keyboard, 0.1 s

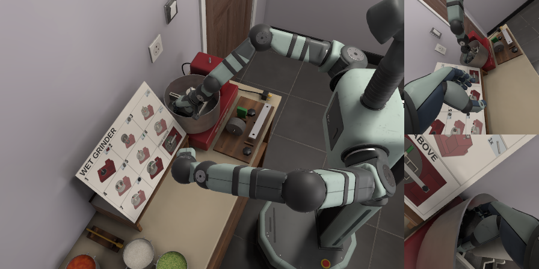R -114 1139 859, 2 100 3, -90 1 43, 78, tips 13 -7 104, 18 84 106, 3 84 106, -11 83 103. L -69 939 497, -1 100 0, 9 1 -100, 45, tips 12 -11 104, 18 -68 106, 3 -68 105, -10 -69 102. Base. Camera 2085, -3 83 55, 100 4 0

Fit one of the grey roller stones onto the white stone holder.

R> r8 z3 thumb 0 -3 -2 index 0 2 -1 middle 0 3 0 ring 0 3 0
